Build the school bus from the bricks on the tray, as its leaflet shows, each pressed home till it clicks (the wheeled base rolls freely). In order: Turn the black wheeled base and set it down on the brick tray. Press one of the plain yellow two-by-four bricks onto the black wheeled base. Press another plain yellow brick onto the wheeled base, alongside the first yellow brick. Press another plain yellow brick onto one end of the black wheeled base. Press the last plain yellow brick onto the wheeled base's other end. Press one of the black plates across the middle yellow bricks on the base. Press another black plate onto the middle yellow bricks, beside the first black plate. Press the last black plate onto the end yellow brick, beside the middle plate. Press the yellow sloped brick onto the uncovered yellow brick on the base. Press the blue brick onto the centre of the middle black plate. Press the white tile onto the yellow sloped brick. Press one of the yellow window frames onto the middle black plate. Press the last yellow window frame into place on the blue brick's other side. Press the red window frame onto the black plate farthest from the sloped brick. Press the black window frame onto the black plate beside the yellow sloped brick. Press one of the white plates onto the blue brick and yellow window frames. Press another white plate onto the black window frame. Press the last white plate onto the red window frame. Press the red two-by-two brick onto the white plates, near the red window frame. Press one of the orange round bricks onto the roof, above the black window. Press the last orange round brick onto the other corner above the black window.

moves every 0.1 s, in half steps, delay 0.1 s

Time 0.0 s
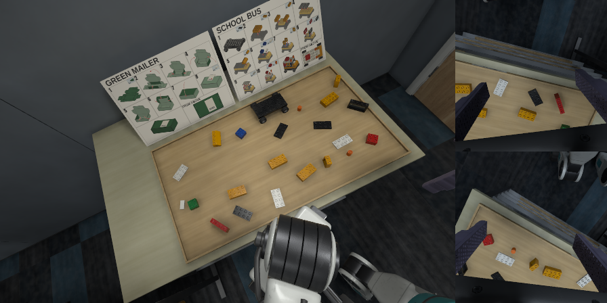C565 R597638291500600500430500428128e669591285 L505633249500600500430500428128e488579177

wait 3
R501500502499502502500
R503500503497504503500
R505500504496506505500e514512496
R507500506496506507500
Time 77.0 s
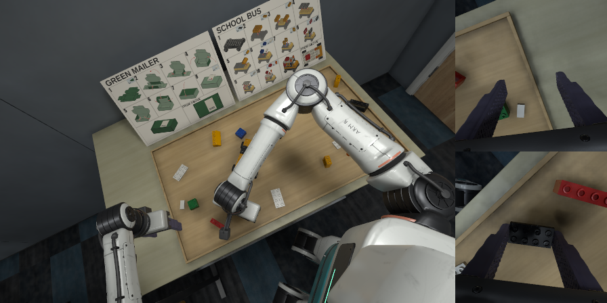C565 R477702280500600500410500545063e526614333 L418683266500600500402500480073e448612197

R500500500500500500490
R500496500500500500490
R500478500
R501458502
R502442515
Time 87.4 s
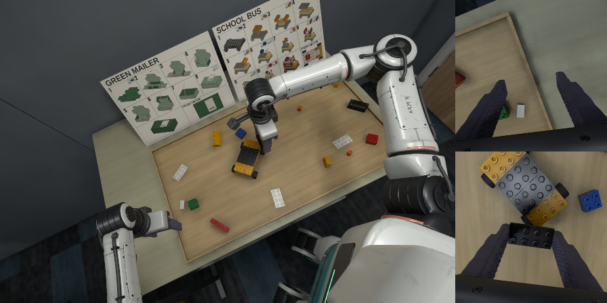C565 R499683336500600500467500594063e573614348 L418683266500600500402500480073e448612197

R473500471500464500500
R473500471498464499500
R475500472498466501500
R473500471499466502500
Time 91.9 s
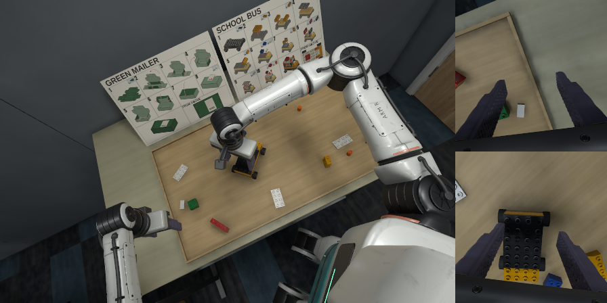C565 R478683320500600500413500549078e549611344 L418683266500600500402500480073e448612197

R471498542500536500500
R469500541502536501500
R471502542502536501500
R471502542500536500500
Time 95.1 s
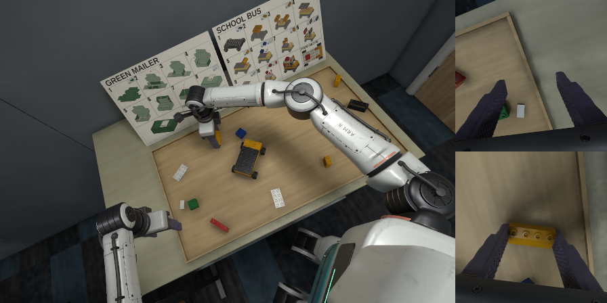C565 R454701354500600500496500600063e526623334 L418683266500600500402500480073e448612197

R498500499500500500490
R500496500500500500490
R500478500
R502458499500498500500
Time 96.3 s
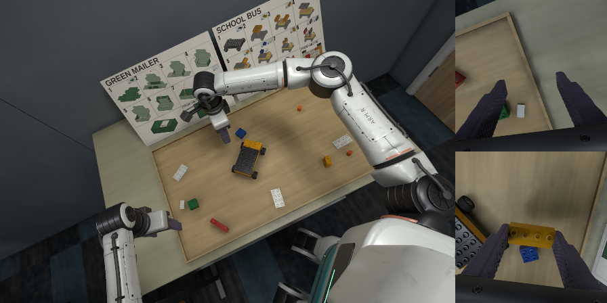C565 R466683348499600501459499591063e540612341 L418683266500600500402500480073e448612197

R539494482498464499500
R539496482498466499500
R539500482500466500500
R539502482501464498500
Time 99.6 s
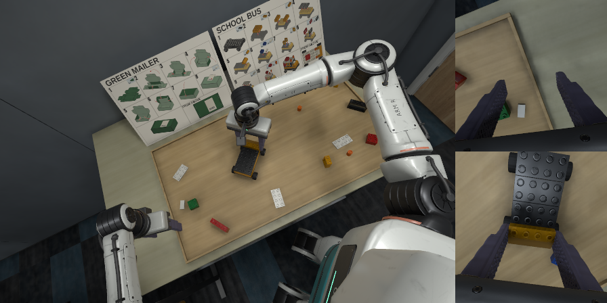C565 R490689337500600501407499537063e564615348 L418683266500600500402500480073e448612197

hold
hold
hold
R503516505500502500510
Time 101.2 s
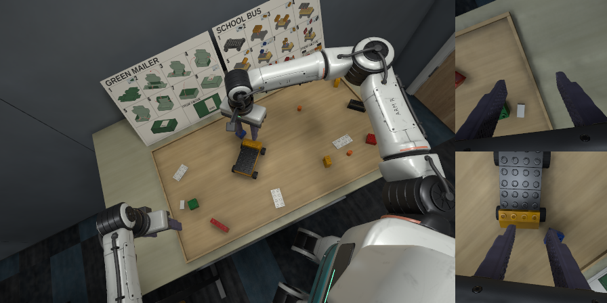C565 R486680345500600500413500549046e561613347 L418683266500600500402500480073e448612197

R470504552500528500500
R478504539500520500500
R485502523502512501500
R493500510
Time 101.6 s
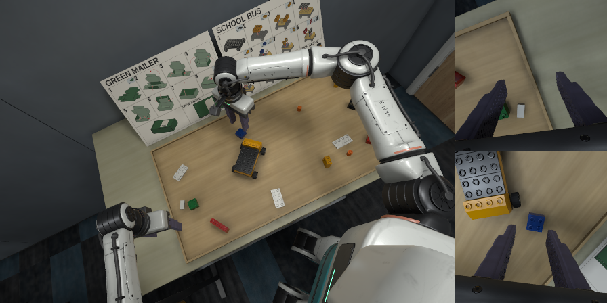C565 R480681355501600499425501566046e554612346 L418683266500600500402500480073e448612197

hold
hold
hold
R500516500
R501536498
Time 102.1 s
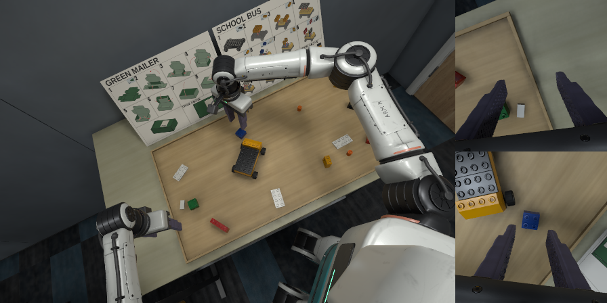C565 R479681357500600500426500567046e553612346 L418683266500600500402500480073e448612197

R502556499
R501564498
R500562500
R500554500499500502491
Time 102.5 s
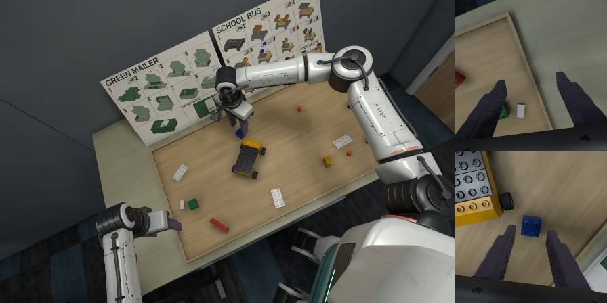C565 R479692356500600500426500567046e553616346 L418683266500600500402500480073e448612197

R500538500
R502522501
hold
R500502500
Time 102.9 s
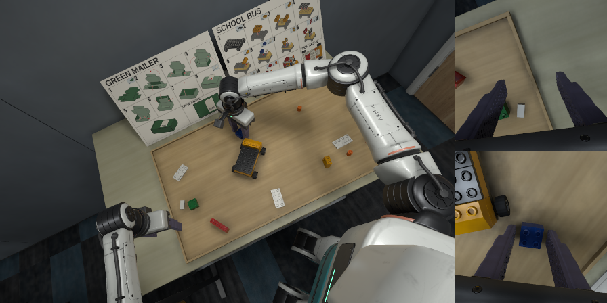C565 R479700356500600500426500567046e553620347 L418683266500600500402500480073e448612197

hold
R498500499500500500463
hold
hold
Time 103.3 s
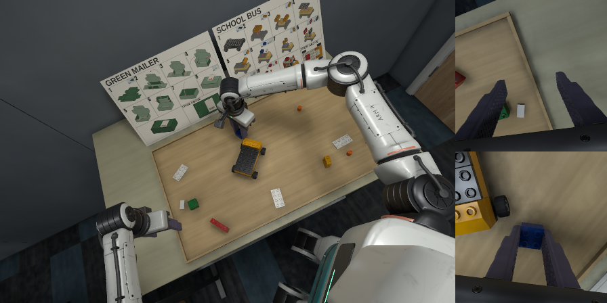C565 R479701356500600500426500567031e553620347 L418683266500600500402500480073e448612197

hold
R500482500
R500450500
R500422500
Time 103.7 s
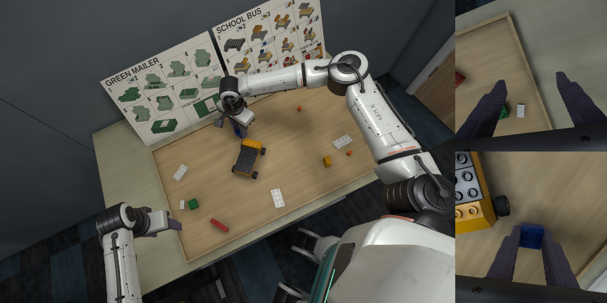C565 R479698356499600500426500567030e553619347 L418683266500600500402500480073e448612197

R502408499e504460495
R503420484501496498500
R506450458501488498500
R510478432501480498500
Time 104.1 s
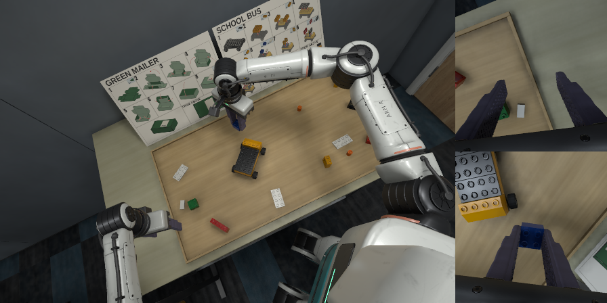C565 R479680354500600500424499565030e554612346 L418683266500600500402500480073e448612197

R512492416498474499500
R513500412498474499500
R512502416498476499500
R511502428498478499500
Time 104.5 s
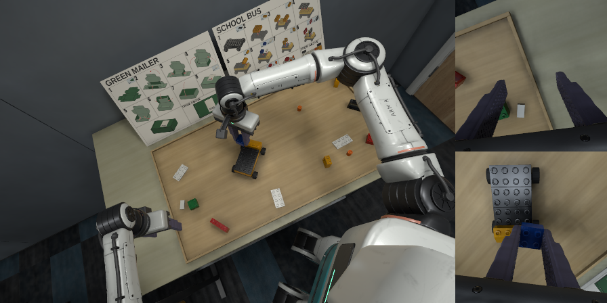C565 R482679336500600501413500550030e557611346 L418683266500600500402500480073e448612197

R509502442498482499500
R506502458498488499500
R504502472500492500500
R503502484
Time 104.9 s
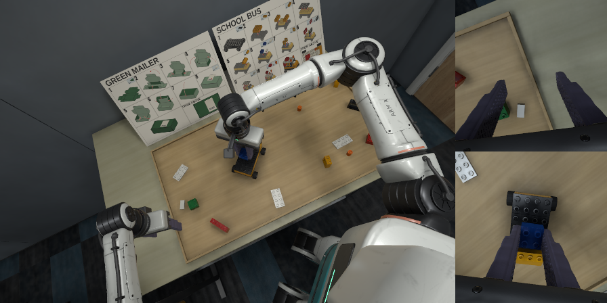C565 R484679324500600500408500539030e556610346 L418683266500600500402500480073e448612197

R499500496498498499500e499492498
hold
R500500500500500500500
hold
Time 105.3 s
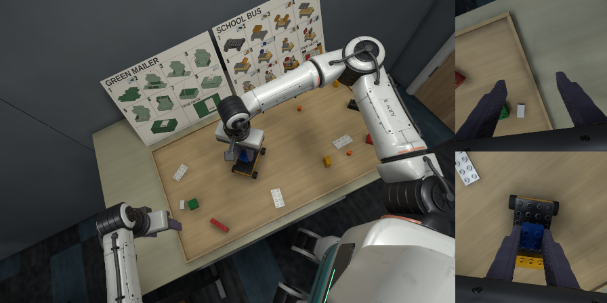C565 R484679323500600500407500538030e556609345 L418683266500600500402500480073e448612197

hold
R501518502
R501534504
R501530502
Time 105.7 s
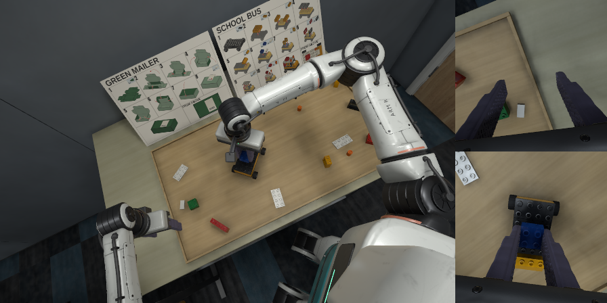C565 R484682323500600500407500538030e556610346 L418683266500600500402500480073e448612197

R501516502
R500510500
R500512500
R500518500
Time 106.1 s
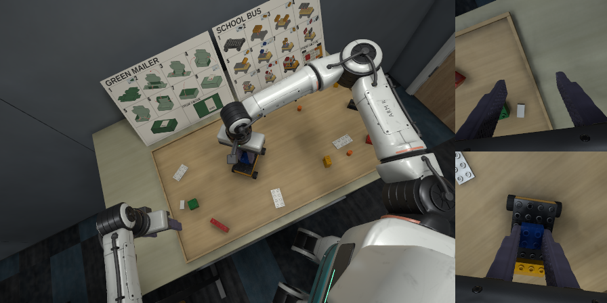C565 R484685323500600500407500538030e556612346 L418683266500600500402500480073e448612197

R500522500
R502522501
hold
hold
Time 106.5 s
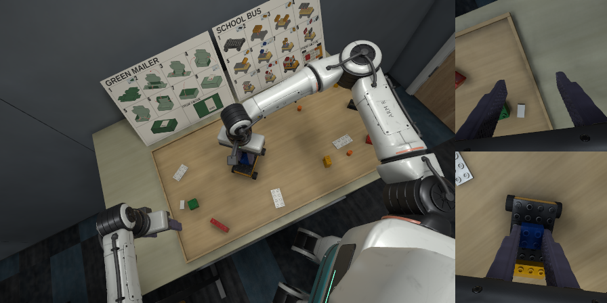C565 R484686323499600500407499538030e555612346 L418683266500600500402500480073e448612197

hold
hold
hold
hold
R501510502501500498510
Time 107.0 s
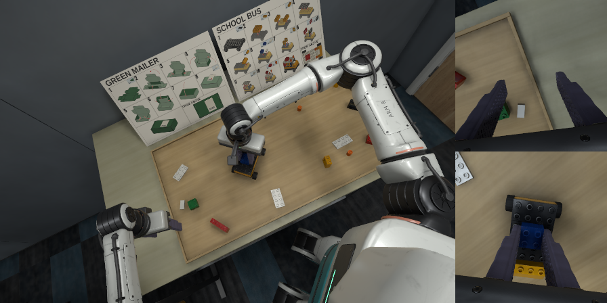C565 R484686323499600500407499538030e555612346 L418683266500600500402500480073e448612197

R501502502
R501500502
hold
hold
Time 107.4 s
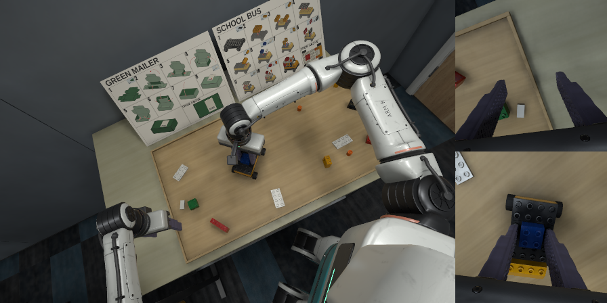C565 R484687323500600500407500538040e555612346 L418683266500600500402500480073e448613197

R500494500 L502500501
R500478500 L517500507
R501460498 L537500517
R500460500 L561500526e507486511
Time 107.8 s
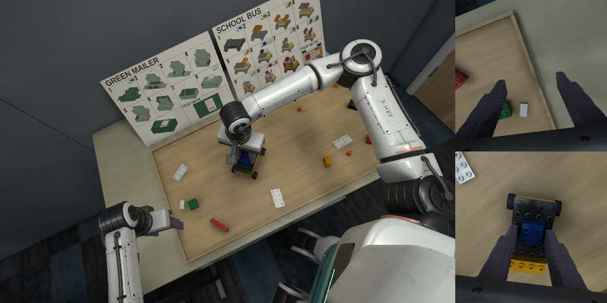C565 R484683323500600500407500538040e556612346 L421683267500600500402500480073e448612197

R500472500 L574502532e511484514
R500486500 L561502526e509488517
R500496500 L541500518
L521500508
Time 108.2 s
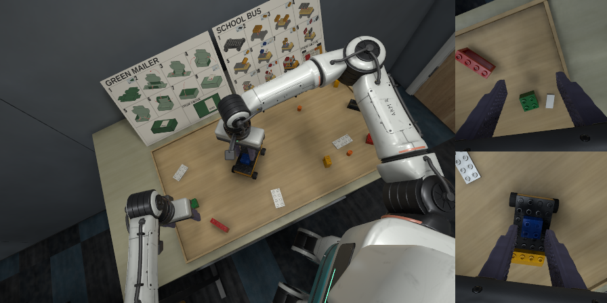C565 R484678323500600500407500538040e556609346 L434683273499600500402499480073e450609200

hold
hold
hold
B500500495
B500500481
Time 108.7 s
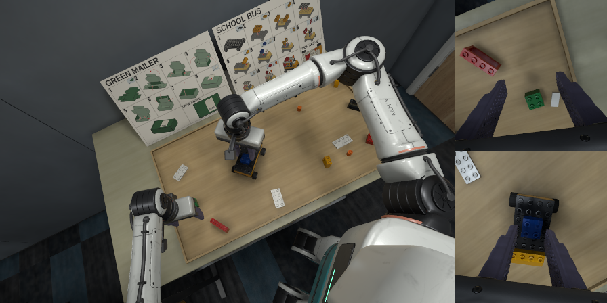C565 R484678323500600500407500538040e556609346 L436683274500600500402500480073e451609200

L501500502 B500500463
R503500503 B500500451
L501500502 B500500448
B500500455
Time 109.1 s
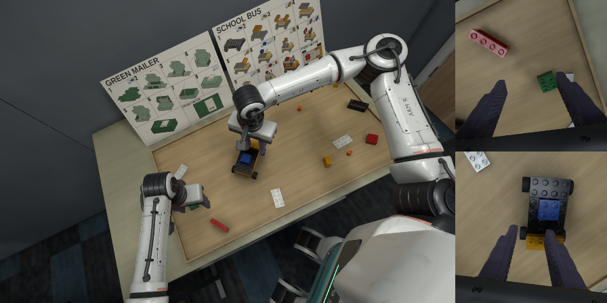C565 R496678330500600500412500547040e569609345 L443683286500600500401500489073e450609211

B500500469
hold
R497500497500500500500 L497500497
hold
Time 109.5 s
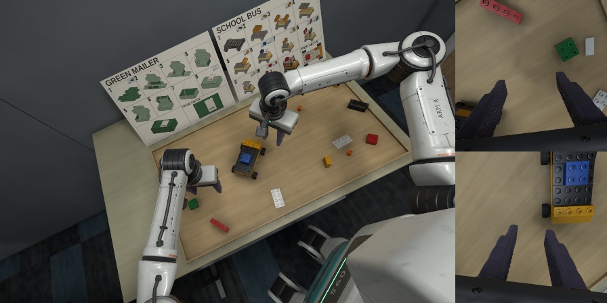C565 R508678335500600500417500555040e583609343 L451683297500600500400500499073e451609222

L500500500
hold
hold
hold
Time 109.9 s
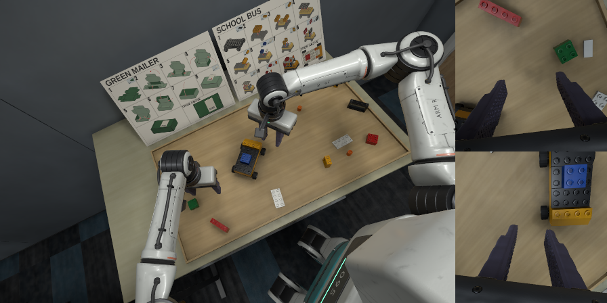C565 R507678335500600500416500555040e582609343 L450683296500600500400500499073e450609221

L483504495500500500460
L460508488500500500460
L433512480500502500460
L416514475
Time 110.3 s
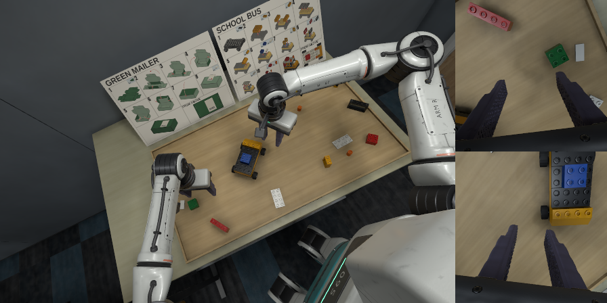C565 R507678335500600500416500555040e582609343 L444685294500600500400500499072e449610220

L410516471500502500469
L414516475
L435512481e495510496
L458508488
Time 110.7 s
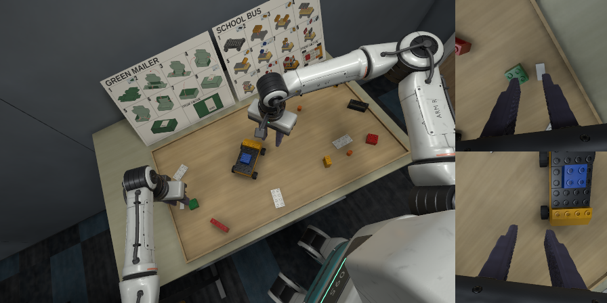C565 R507678335500600500416500555040e582609343 L425688288501600500400501501033e445615216

L480502496
L494500498
hold
hold
hold
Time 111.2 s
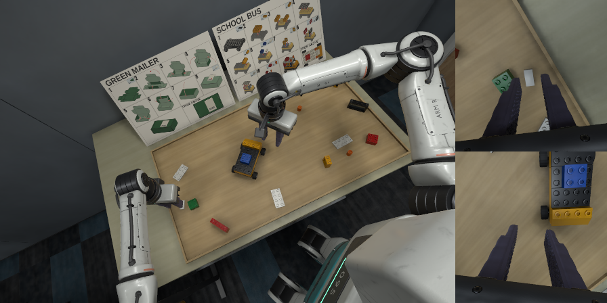C565 R507678335500600500416500555040e582609343 L421688287500600500400500501030e445616216

hold
L500518500
L500538500
L500552500
L499552502500502500500
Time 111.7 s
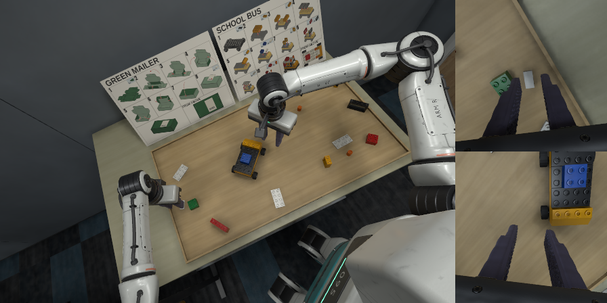C565 R507678335500600500416500555040e582609343 L421693287500600500400500501030e445618216

L500540500
L500524500
L500510500
hold
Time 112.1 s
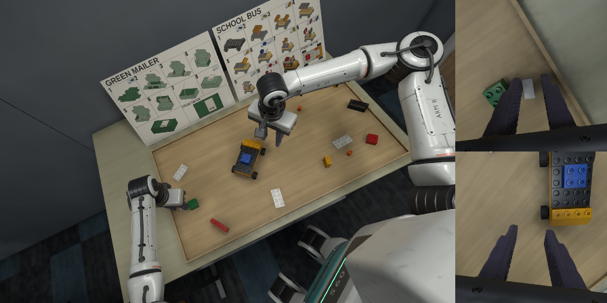C565 R507678335500600500416500555040e582609343 L421701287500600500400500502030e445623217

L500500500500500500470
hold
hold
hold
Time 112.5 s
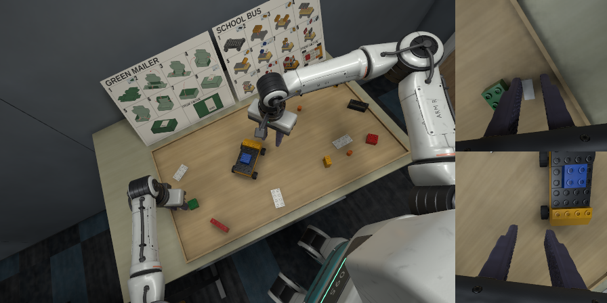C565 R507678335500600500416500555040e582609343 L421702287500600500400500502018e445623217

R501500498500502500506 L500496500
R503500488500506500500 L500474500
R505500476500512500500 L502450501e502468501
R507500461500522500500 L507444504500512500500
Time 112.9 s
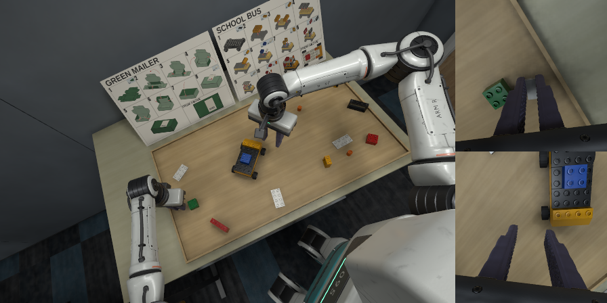C565 R507678334500600500418500557040e582609343 L421699287500600500400500502015e444622217

R511502447500530500500 L512450508500524500500
R511502441500532500500 L518466509500530500500
R512500439500532500500 L520480510500534500500
R511500441498532499500 L520490510500536500500
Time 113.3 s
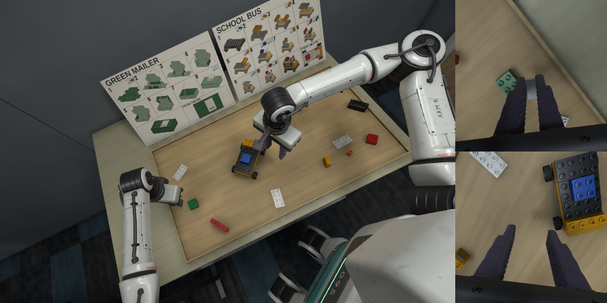C565 R509678323500600501431500572046e582608343 L423689289500600500401500517015e445616217

R512502445498530499500 L517490511500536500500
R510502459500524500500 L517490511500536500500
R505500474500516500500 L518490509500534500500
R502500486 L520492510500534500500e506494508
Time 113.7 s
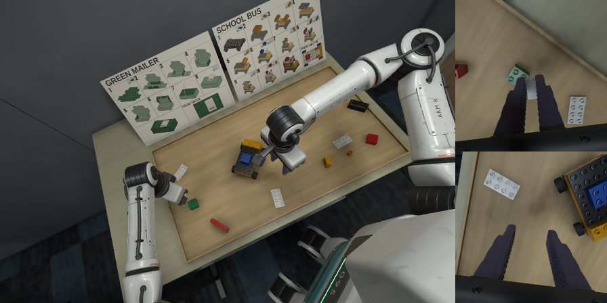C565 R512678311500600501448499586046e580606342 L427686291500600500410500543015e447615218

L519492512500536500500e509490511
L519490512500536500500
L520490510500536500500
L520492510500536500500
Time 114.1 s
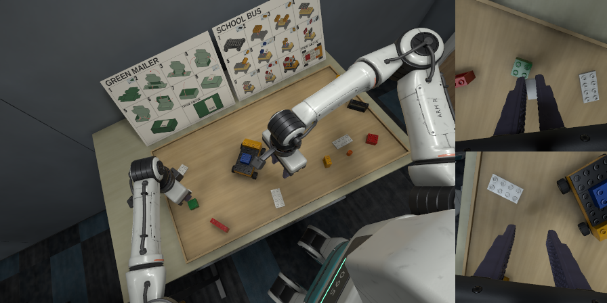C565 R512678310500600501451500587046e579606342 L432684294500600500425500566015e448614220

L519492512500534500500
L520490510500534500500
L518490509500536500500
L517490511500536500500
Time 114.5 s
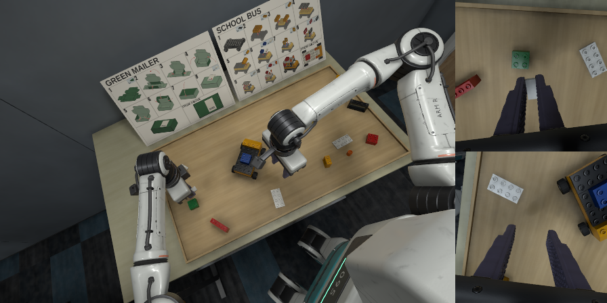C565 R512678310500600500451500587046e579606342 L436682296500600500446500584015e450613222

L519492512500536500500
L520492510500536500500
L518490509500534500500e510492509
L520490510500534500500e511490512
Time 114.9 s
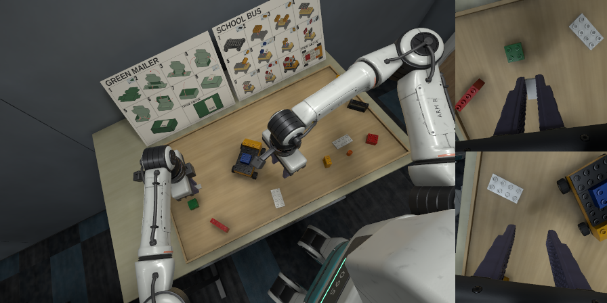C565 R512678310500600500451500587046e579606342 L441680298500600500472500596015e451613224

L518492509500534500500e510492509
L514492508500526500500e507500506
L508494507500516500500e507498506
Le503500503
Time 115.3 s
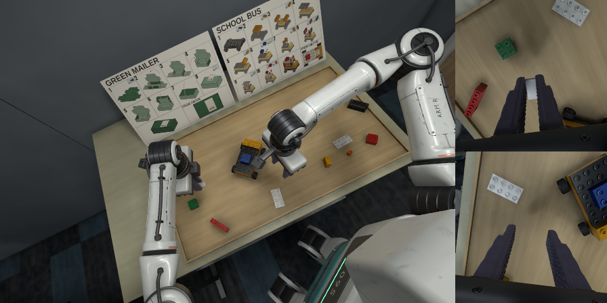C565 R512678310500600500451500587046e579606342 L444678300499600500496500600015e453612226

hold
hold
hold
B500500499
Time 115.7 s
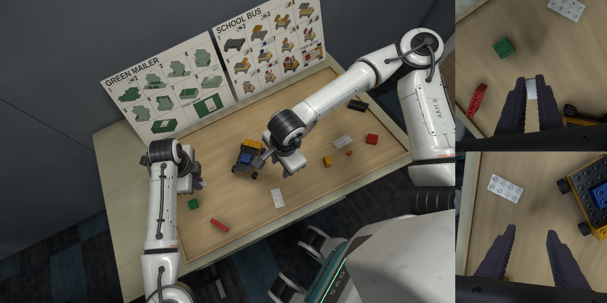C565 R512678310500600500451500587046e579606342 L445678301500600500499500600015e454612226

B500500491
B500500477
R501500502 L504500501500502500500 B500500461
R503500503499502502500 B500500448
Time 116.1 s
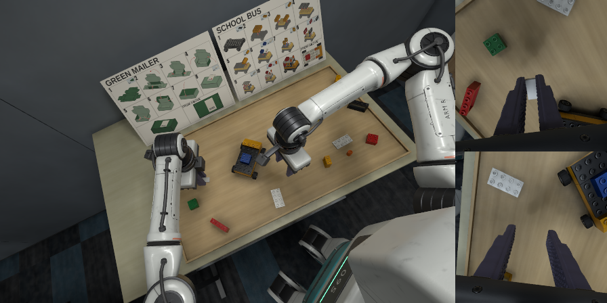C565 R517678312500600501455500589046e584606341 L449678306500600500504500600015e454612229

L501500502 B500500439
R500500500500500500500 L501500502 B500500434
R500500500 B500500434
B500500439
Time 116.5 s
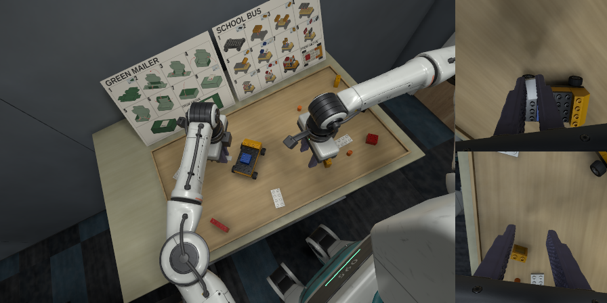C565 R537678318500600500474500596046e607606334 L470678325500600500523500597015e460612248

B500500447
B500500459
R498500499 L498500499 B500500474
L496500499 B500500489
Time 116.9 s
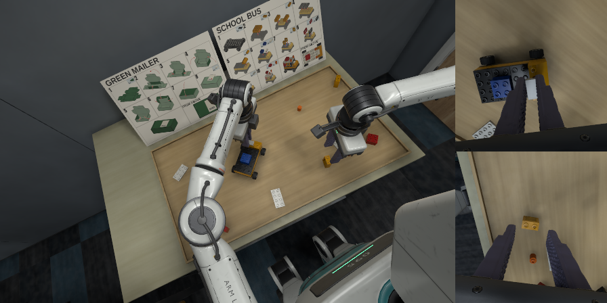C565 R553678319500600500488500599046e627606324 L487678336499600500538500593015e467612263

R496498499
L498500499
R500500500
hold
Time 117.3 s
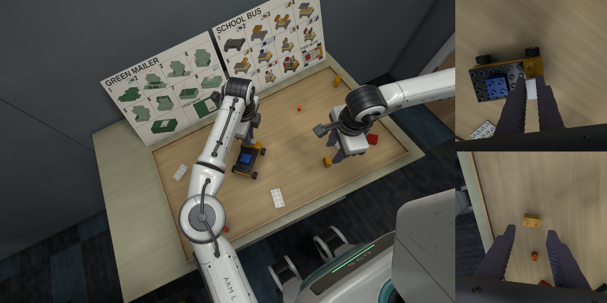C565 R554678319500600500489500599046e628606323 L488678337500600500538500592015e467612265

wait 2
L498514499
L496524499499498498500
L496522501
L498516501
